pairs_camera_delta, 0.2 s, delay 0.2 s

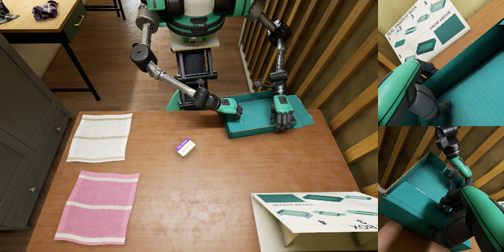R 184 -55 882, 22 49 84, 96 -28 -9, 43, tips 16 18 124, 21 77 126, 4 75 124, -12 72 121, -28 74 109. L 405 -7 897, 0 84 54, -3 -54 84, 42, tips 16 -24 123, 21 -83 125, 4 -79 125, -12 -75 122, -27 -89 109. Base. Camera 774, 0 -55 -84

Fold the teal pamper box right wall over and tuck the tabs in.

R: position x=+3 y=+5 z=+6 rotation rx=-0.5 ry=-0.7 rz=+0.5 grip=-1 thumb thumb_x=+0 thumb_y=+2 thumb_z=+0 index index_x=+0 index_y=+0 index_z=+0 middle middle_x=-1 middle_y=+1 middle_z=+1 ring ring_x=+0 ring_y=+0 ring_z=+0 little little_x=+0 little_y=+0 little_z=+0 | L: position x=+1 y=+7 z=+11 rotation rx=+0.3 ry=-0.2 rz=-0.2 grip=+7 thumb thumb_x=-1 thumb_y=+9 thumb_z=+1 index index_x=+0 index_y=+3 index_z=+0 middle middle_x=+0 middle_y=+0 middle_z=+0 ring ring_x=+0 ring_y=+1 ring_z=+0 little little_x=-1 little_y=-1 little_z=+0 | base forward=+0 left=+0 turn_left=+0.0
